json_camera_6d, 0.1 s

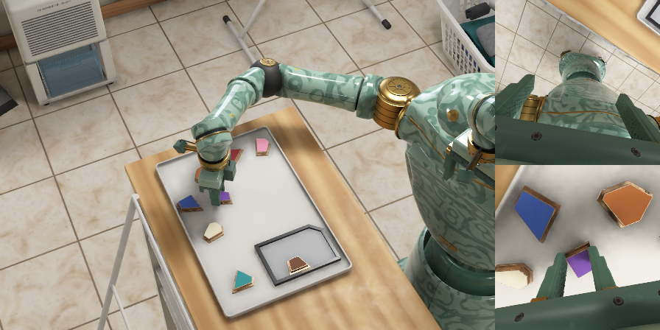R -69 68 1897, 4 64 77, 22 -76 61, 30. L 425 50 1530, 4 63 77, -65 -57 50, 110. Camera 1530, -4 -63 -77
{"right": {"position": [-0.069, 0.068, 1.897], "rotation": [-0.975, -0.146, 0.167, 0.219, -0.758, 0.614], "gripper": 0.030}, "left": {"position": [0.425, 0.050, 1.530], "rotation": [-0.758, 0.523, -0.389, -0.651, -0.571, 0.501], "gripper": 0.110}}

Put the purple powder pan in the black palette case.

{"right": {"position": [-0.069, 0.062, 1.890], "rotation": [-0.976, -0.142, 0.165, 0.215, -0.759, 0.614], "gripper": 0.024}, "left": {"position": [0.426, 0.050, 1.530], "rotation": [-0.758, 0.523, -0.389, -0.651, -0.571, 0.501], "gripper": 0.110}}
